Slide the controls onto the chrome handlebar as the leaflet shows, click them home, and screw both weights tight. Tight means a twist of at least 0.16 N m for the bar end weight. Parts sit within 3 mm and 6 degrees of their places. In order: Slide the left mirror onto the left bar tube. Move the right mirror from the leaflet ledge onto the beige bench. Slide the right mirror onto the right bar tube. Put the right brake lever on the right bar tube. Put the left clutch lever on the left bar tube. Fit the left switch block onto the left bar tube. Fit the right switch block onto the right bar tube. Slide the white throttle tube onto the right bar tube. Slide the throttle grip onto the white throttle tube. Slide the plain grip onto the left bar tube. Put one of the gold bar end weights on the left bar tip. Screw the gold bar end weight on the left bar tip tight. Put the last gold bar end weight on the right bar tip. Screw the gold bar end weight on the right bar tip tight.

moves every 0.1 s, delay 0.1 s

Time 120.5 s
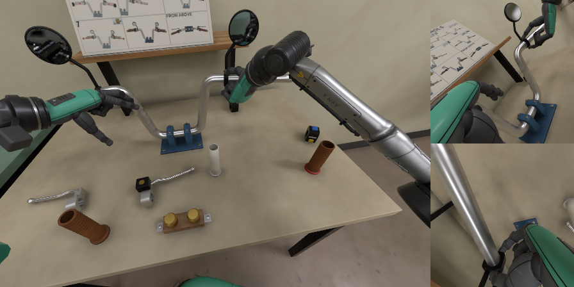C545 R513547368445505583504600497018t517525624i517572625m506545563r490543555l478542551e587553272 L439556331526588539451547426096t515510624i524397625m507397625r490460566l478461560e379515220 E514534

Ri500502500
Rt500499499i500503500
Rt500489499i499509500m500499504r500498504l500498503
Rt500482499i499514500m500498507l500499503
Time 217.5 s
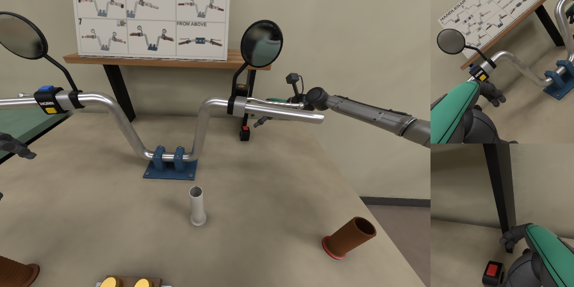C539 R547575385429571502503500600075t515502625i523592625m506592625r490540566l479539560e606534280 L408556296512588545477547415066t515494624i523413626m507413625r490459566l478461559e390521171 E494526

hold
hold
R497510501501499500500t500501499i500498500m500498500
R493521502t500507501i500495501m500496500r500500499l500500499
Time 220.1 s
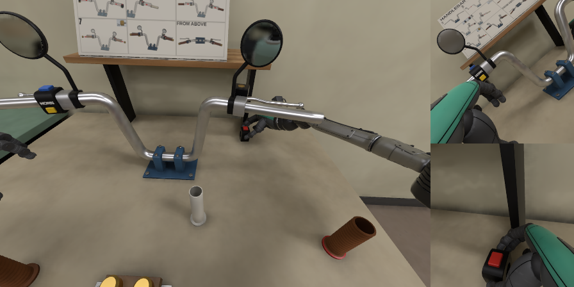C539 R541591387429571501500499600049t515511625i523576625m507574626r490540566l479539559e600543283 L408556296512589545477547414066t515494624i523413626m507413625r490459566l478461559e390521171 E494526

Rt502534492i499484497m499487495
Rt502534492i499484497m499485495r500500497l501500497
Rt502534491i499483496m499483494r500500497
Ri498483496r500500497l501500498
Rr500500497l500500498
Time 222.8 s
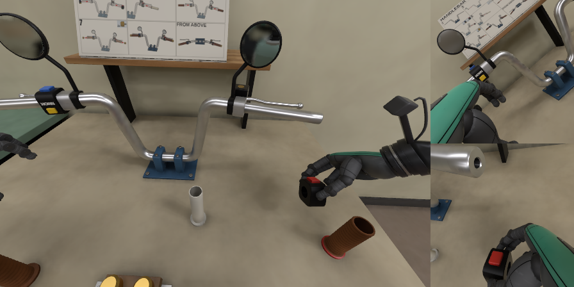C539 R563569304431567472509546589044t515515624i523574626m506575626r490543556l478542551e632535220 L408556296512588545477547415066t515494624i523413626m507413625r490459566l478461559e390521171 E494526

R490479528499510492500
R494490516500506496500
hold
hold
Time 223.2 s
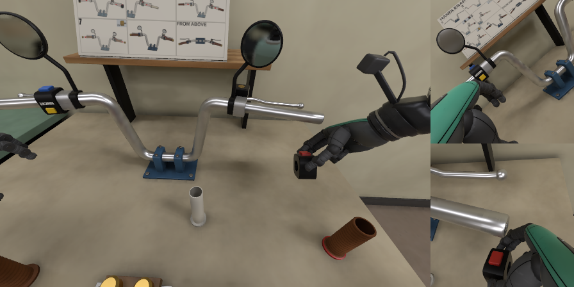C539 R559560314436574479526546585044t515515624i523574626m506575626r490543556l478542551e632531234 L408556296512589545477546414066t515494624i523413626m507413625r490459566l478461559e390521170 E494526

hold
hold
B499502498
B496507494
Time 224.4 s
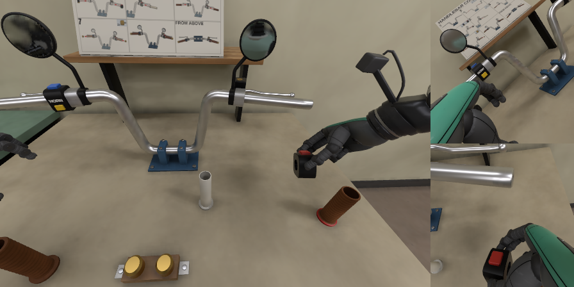C539 R559560314436574479526546585044t515515624i523574626m506575626r490543556l478542551e630531230 L408556296512589545477546414066t515494624i523413626m507413625r490459566l478461559e388521170 E494526

R499499499 B470544464
B469545463
B468547462
B468548461
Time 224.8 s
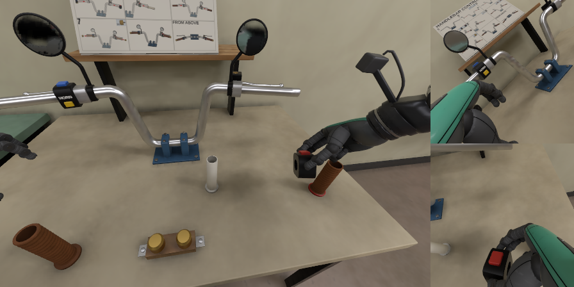C539 R559560314436574479526546585044t515515624i523574626m506575626r490543556l478542551e631531234 L408556296512589545477546414066t515494624i523413626m507413625r490459566l478461559e390521171 E494526

B467548460
B468547461
B469546462
B470544464
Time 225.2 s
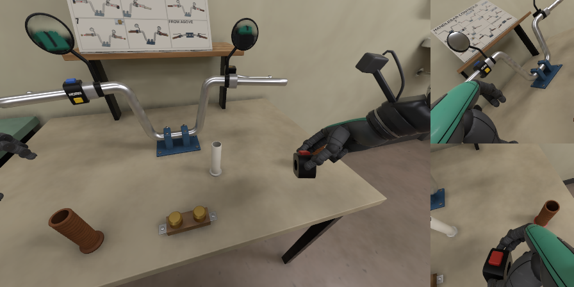C539 R559560314436574480526546585044t515515624i523574626m506575626r490543556l478542551e632531234 L408556296512588545477547415066t515494624i523413626m507413625r490459566l478461559e390521171 E494526

B471542466
B473539468
B475536470
B478532473
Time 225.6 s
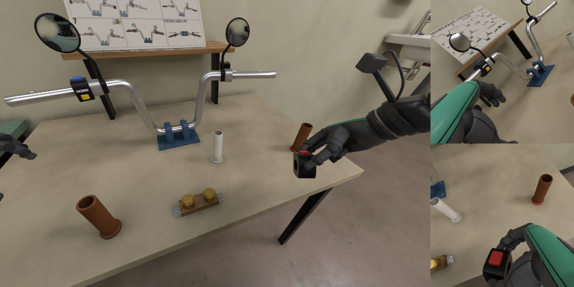C539 R559560314436574480526546585044t515515624i523574626m506575626r490543556l478542551e632531234 L408556296512588545477547415066t515494624i523413626m507413625r490459566l478461559e390521171 E494526

B481528477
B484523481
B486518485
B490513488
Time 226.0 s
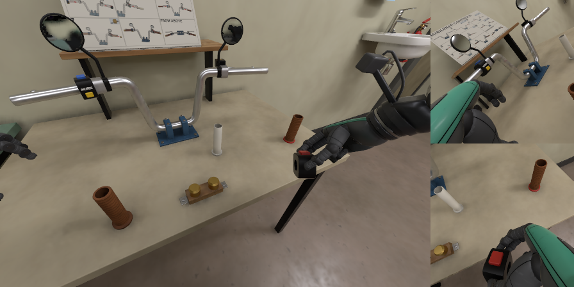C539 R559560314436574480526546585044t515515624i523574626m506575626r490543556l478542551e632531234 L408556296512588545477547415066t515494624i523413626m507413625r490459566l478461559e390521171 E494526

B494508493
hold
R501501502500500500500
R501500501t504533491i498482495m500482493
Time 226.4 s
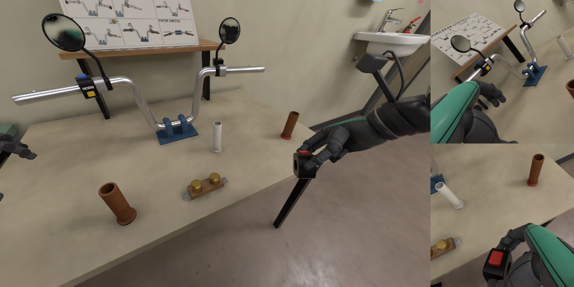C539 R559560314436574480526546585044t515515624i523574626m506575626r490543556l478542551e632531234 L408556296512588545477547415066t515494624i523413626m507413625r490459566l478461559e390521171 E494526

hold
hold
hold
hold
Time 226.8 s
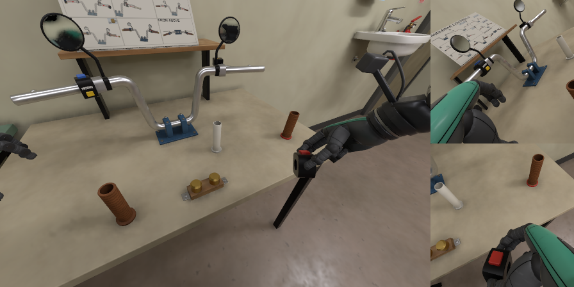C539 R559560314436574480526546585044t516515624i523574625m507574626r490543556l478542551e632531234 L408556296512588545477547415066t515494624i523413626m507413625r490459566l478461559e390521171 E494526

R500499502500501500500
R497497509501505498500
R494495517503510495500
R491495526505515493500
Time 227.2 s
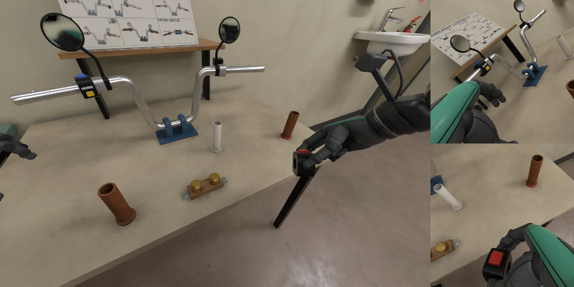C539 R559560315436575482529545585044t516515624i523574625m507574626r490543556l478542551e631530235 L408556296512589545477547414066t515494624i523413626m507413625r490459566l478461559e390521171 E494526

R489497532507518493500
R489500535508521493500
R490503537510522493500
R491504539511523494500
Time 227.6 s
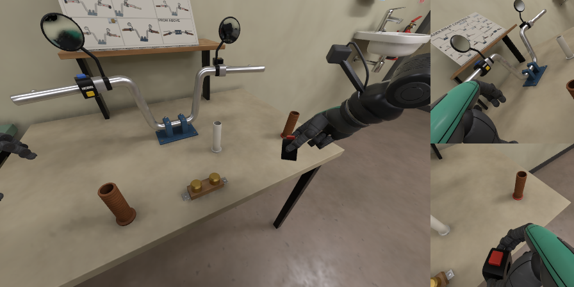C539 R555559328442581503552535578044t516515624i523574625m507574626r490543556l478542551e628528247 L408556296512589545477547414066t515494624i523413626m507413625r490459566l478461559e390521171 E494526

R491506540512523495500
R493506544513522495500e477494539
R494507548514522496500e474495539
R496507553514522496500e470498540
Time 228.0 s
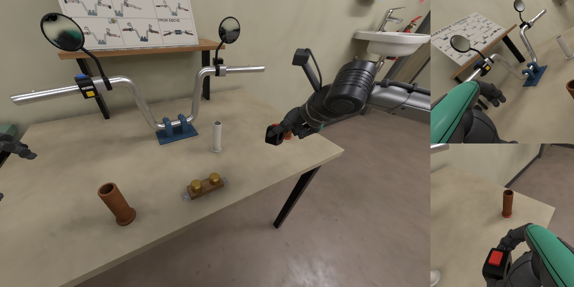C539 R552561346454583532577519562044t516515624i523574625m507574626r490543556l478542551e621526263 L408556296512589545477546414066t515494624i523413626m507413625r490459566l478461559e390521171 E494526

R498509557514521497500e464502541
R500510560513519497500e462504538
R501511560512517497500e461506534
R502515559509513498500e460510530
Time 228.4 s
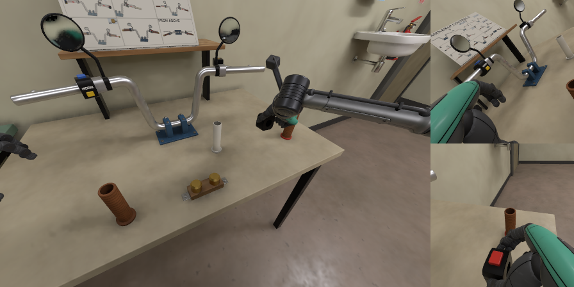C539 R552564370471576558592505539044t516515624i523573625m507574626r490543556l478542551e607526279 L408556296512589545477547414066t515494624i523413626m507413625r490459566l478461559e390521171 E494526

R503521557506509499500t502534492e461513525
R504528550e465515520
R504535539502501499500e470517515
R504534526
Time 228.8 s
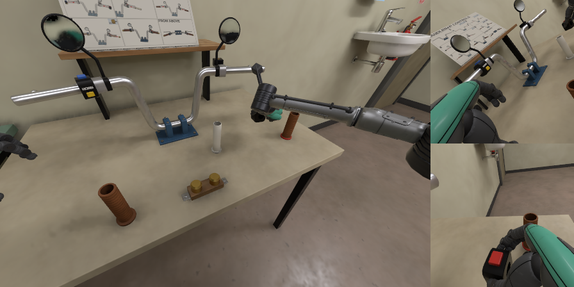C539 R554573394481571567596501527044t515514624i523573625m507574625r490543556l478542551e591531290 L408556296512589545477546414066t515494624i523413626m507413625r490459566l478461559e390521171 E494526

R503527514501500500500
R502517505
hold
hold
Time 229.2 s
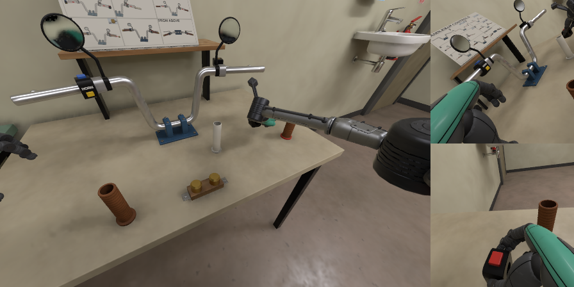C539 R555584401481571568596500527044t515514625i523573625m507574625r490543556l478542551e585536292 L408556296512589545477546414066t515494624i523413626m507413625r490459566l478461559e390521171 E494526

hold
R501505498501501500500
R502511496502502501500
R503513495502503501500
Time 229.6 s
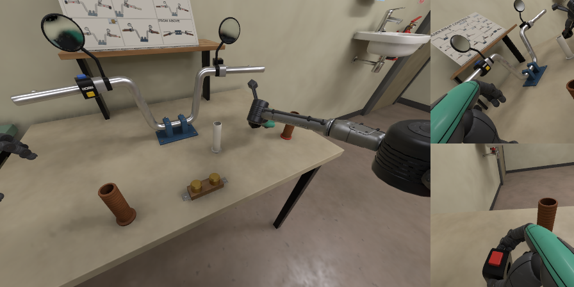C539 R555586401481570569597500526044t515514625i523573625m507574625r490543556l478542551e585537292 L408556296512589545477547414066t515494624i523413626m507413625r490459566l478461559e390521171 E494526

R503510496
R501506498501501500500
hold
hold
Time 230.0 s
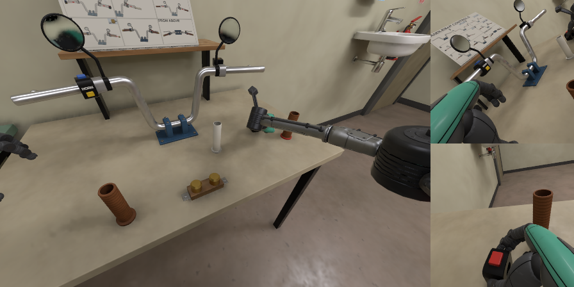C539 R556589400483569571597500524044t515514625i523573625m507574625r490543556l478542551e585539292 L408556296512589545477547414066t515494624i523413626m507413625r490459566l478461559e390521171 E494526

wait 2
R500501499
R500503499
R500504500
R500504500
R500504500
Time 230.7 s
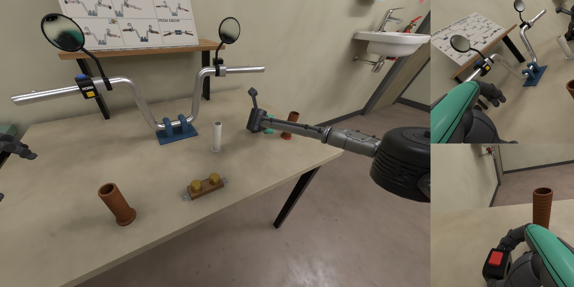C539 R556591400483569571597500524044t515514625i523573625m507574625r490543556l478542551e585540292 L408556296512589545477547414066t515494624i523413626m507413625r490459566l478461559e390521171 E494526

R500505499
R500504499
R500499500
hold
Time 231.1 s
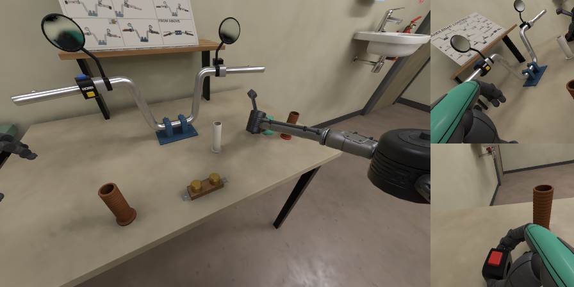C539 R556592400483568571597500524044t515514625i523573625m507574625r490543556l478542551e585541292 L408556296512588545477547415066t515494624i523413626m507413625r490459566l478461559e390521171 E494526

R500499500
hold
hold
hold
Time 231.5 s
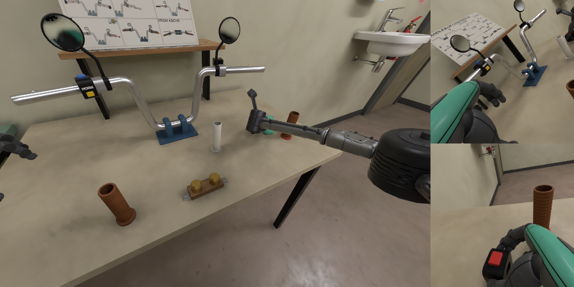C539 R556592400483569571597500524044t515514625i523573625m507574625r490543556l478542551e585541292 L408556296512589545477546414066t515494624i523413626m507413625r490459566l478461559e390521171 E494526

Rt502528494i499486497m499486495
Rt501511499i500495499m500495499
Rt500499500i500501500m500501500
R501500499t500499500
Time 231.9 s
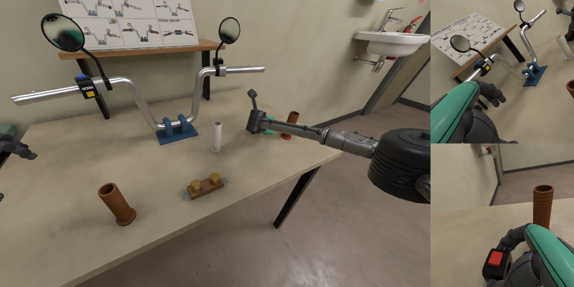C539 R556592400483569571597500524046t515513625i524574625m507574625r490543556l478542551e585541292 L408556296512589545477547414066t515494624i523413626m507413625r490459566l478461559e390521171 E494526

Rt500499500i499502500m500502500
Rt500498500i500502500m500503500
Rt500496500i500505500m500505500r500500501l500500501
Rt500493499i500510500m500510500r500500503
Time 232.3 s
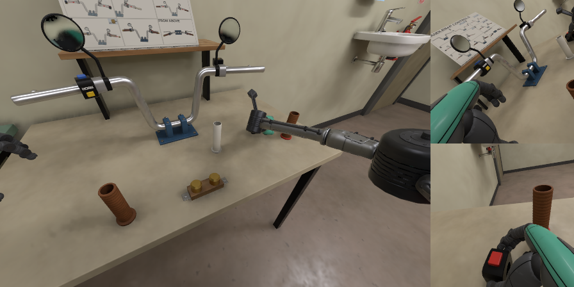C539 R556592400483569571597500524051t515511625i523576625m507577626r490543556l478542551e585541292 L408556296512589545477547414066t515494624i523413626m507413625r490459566l478461559e390521171 E494526

Rt500490500i500514500m500514500r500499503l501498505
Rt500493500i500511500r500498506l500499503
Rm499506500r500499504l501497504
Rr500500504l501498503
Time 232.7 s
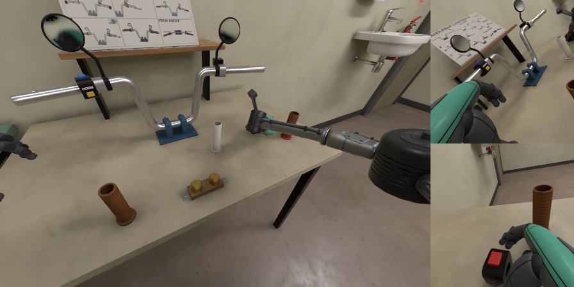C539 R556592400483569571597500524075t515501624i523591625m507591626r490541561l478540555e585541292 L408556296512589545477547414066t515494624i523413626m507413625r490459566l478461559e390521171 E494526

R500498500r500500502l501499503
R501489495t500501500r500500502
R503478489r500500502
R506465482l500500501
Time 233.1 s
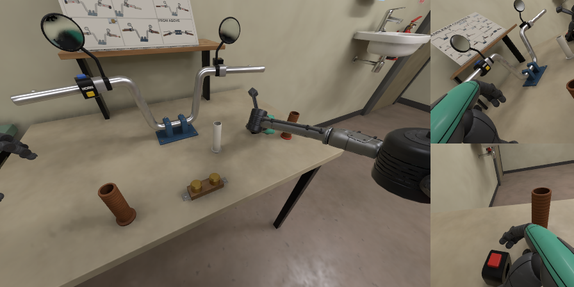C539 R556589399483569571597500524075t515501624i523591625m506592626r490541564l479539558e586540291 L408556296512589545477546414066t515494624i523413626m507413625r490459566l478461559e390521171 E494526

R506458478r500499501e526480489
R500453473500500501500e523478489
R490455470499500502500l500501501e518480490
R481460469e509484494
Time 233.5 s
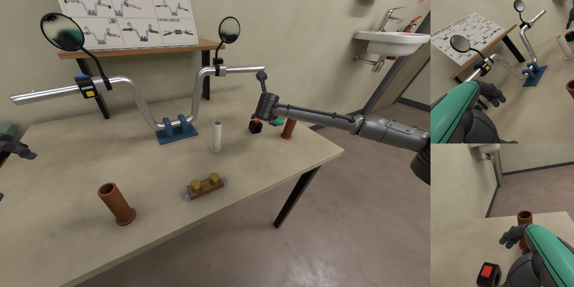C539 R556570387482568571597501524075t515502624i523591625m506592626r490540566l479539559e597531286 L408556296512588545477547415066t515494624i523413626m507413625r490459566l478461559e390521171 E494526

R475469470497500502500e502488498
R477477476495498501500e499489500
R483486484493496499500
R491493492495496498500
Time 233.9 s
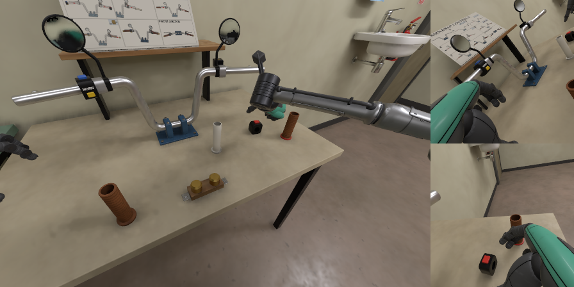C539 R548561378480571567597504525075t515502624i523591625m506592626r490540566l479539560e598527286 L408557296512589545477547414066t515494624i523413626m507413625r490459566l478461559e390521171 E494526

hold
hold
hold
B502498501
B508490504
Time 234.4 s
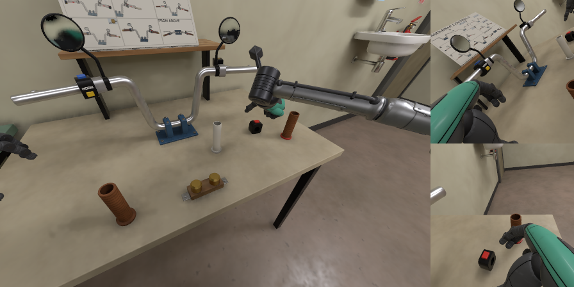C539 R546559376479573565596504527075t515502624i523591625m506592626r490540566l479539560e598526286 L408556296512589545477547415066t515494624i523413626m507413625r490459566l478461559e390521171 E494526

B517478508
B525466513
B531458516
R503502502 B535454517
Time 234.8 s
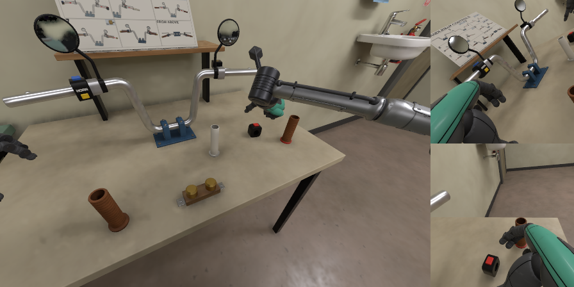C539 R546559377479573565596503527075t515502624i523591625m506592626r490540566l479539560e600526289 L408556296512588545477547415066t515494624i523413626m507413625r490459566l478461559e393521172 E494526

B536454517
B533458516
B526465514
B518476509
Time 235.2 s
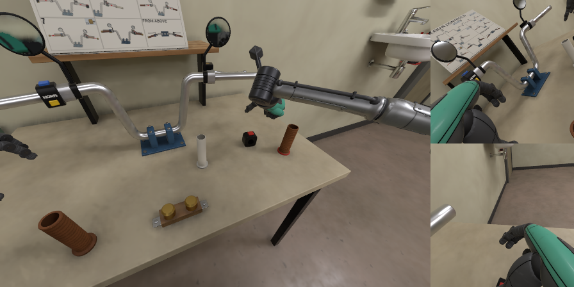C539 R546560376479573564596504527075t515502624i523591625m506592626r490540566l479539560e597526286 L408556296512589545477546414066t515494624i523413626m507413625r490459566l478461559e390521170 E494526

B509488505
hold
hold
hold
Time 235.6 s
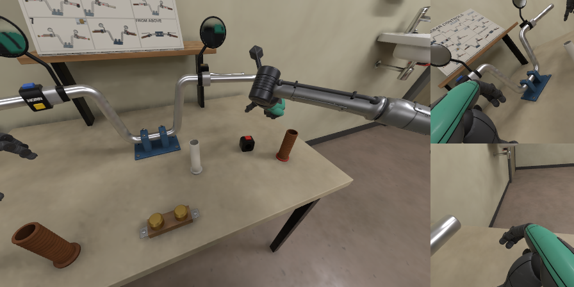C539 R546559376479573564596504528075t515502624i523591625m506592626r490540566l479539560e598526286 L408556296512589545477546414066t515494624i523413626m507413625r490459566l478461559e390521171 E494526

hold
hold
hold
hold
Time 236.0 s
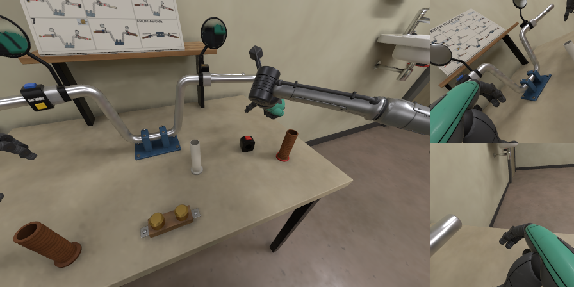C539 R546560376479573564596504527075t515502624i523591625m506592626r490540566l479539560e597526286 L408556296512589545477546414066t515494624i523413626m507413625r490459566l478461559e390521171 E494526

R496495495496497498500
R494491491491493496500
R491486488487488493500
R490484486484485492500
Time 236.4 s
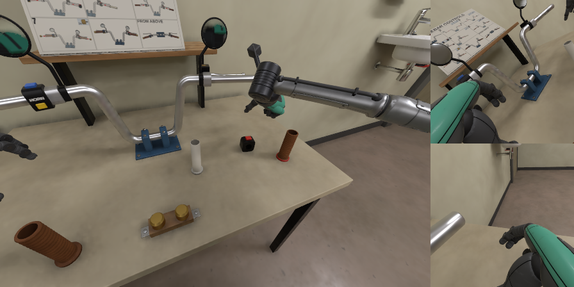C539 R545558374478578559595503531075t515502624i523591625m506592626r490540566l479539560e597525286 L408556296512589545477547414066t515494624i523413626m507413625r490459566l478461559e390521171 E494526

R491484486483482492500
R492485486483481492500
R494486487484480492500
R494487488485479493500e498488499
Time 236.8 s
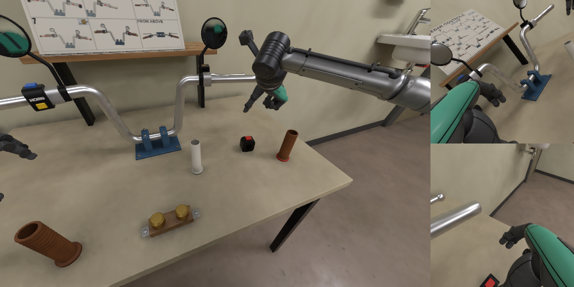C539 R541552368476591534585502553075t515502624i523591625m506592626r490540566l479539560e597520286 L408556296512589545477547414066t515494624i523413626m507413625r490459566l478461559e390521171 E494526

R495489490485478494500e498490499
R495490491486477494500e498492499
R495491491488476495500
R496493492489476495500
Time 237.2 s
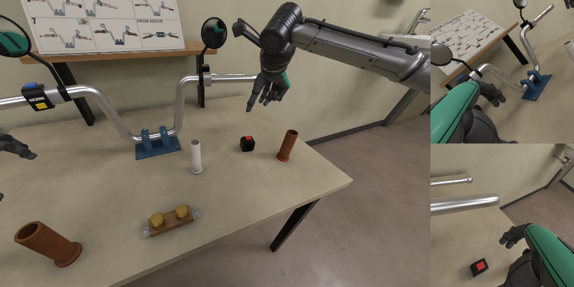C539 R539548362479598504562510578075t515502624i523591625m506592626r490540566l479539560e596516285 L408557296512588545477547415066t515494624i523413626m507413625r490459566l478461559e390521171 E494526

R497495493490475496500
R497495494491475497500
R497497495492474497500
R497498495493474498500
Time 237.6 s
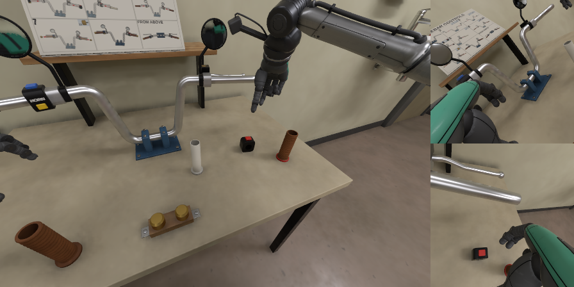C539 R537546358487598484532519593075t515502624i523591625m506592626r490540566l479539560e595516286 L408557296512589545477547414066t515494624i523413626m507413625r490459566l478461559e390521171 E494526

R497500496494474498500
R498501497495474499500e498501502
R498502499496473499500
R498504500497473500500
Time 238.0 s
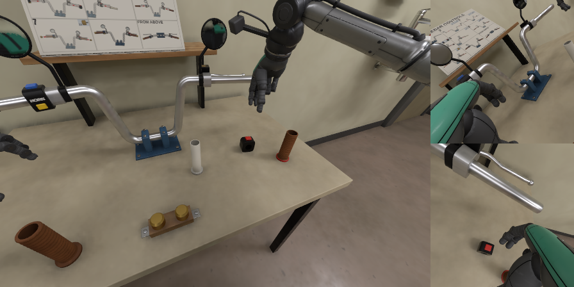C539 R536546357496597474501526597075t515502624i523591625m506592626r490540566l479539560e594517286 L408557296512589545477547414066t515494624i523413626m507413625r490459566l478461559e390521171 E494526

R498505500498473501500
R498507501499473501500
R499508502500473501500
R499509502501473501500e499506502
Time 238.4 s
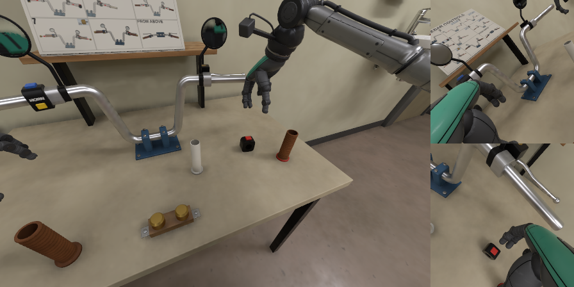C539 R536548357507596472465529589075t515502624i523591625m506592626r490540566l479539560e594519287 L408556296512589545477547414066t515494624i523413626m507413625r490459566l478461559e390521171 E494526

R500510503502473502500e500506501
R500511504503474503500e500508501
R500512504504474504500e501510501
R500514505505474504500
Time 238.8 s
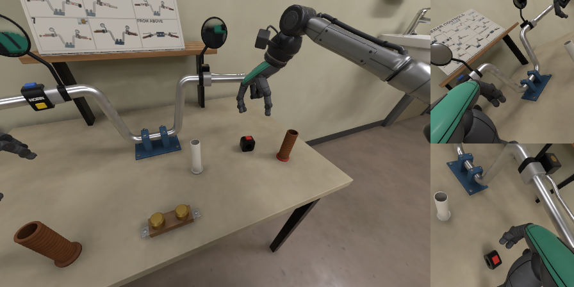C539 R536552358514597479433525570075t515502624i523591625m506592626r490540566l479539560e593522288 L408556296512588545477547415066t515494624i523413626m507413625r490459566l478461559e390521171 E494526

R501515505506474504500
R501515506507474504500
R502517505508475504500
R501518505509475505500
